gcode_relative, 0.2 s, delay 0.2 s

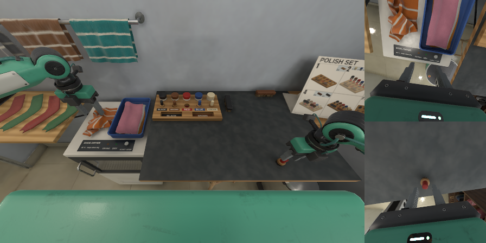R 314 -430 921, 0 0 -100, 1 -100 0, 36. L 477 381 1009, 0 0 -100, 0 -100 0, 58. Base. Head 0 52. Camera 128 0 1392, 61 0 -79, 0 -100 0

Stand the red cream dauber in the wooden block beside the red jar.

T1 G91 G1 X0.0 Y0.5 Z-8.8
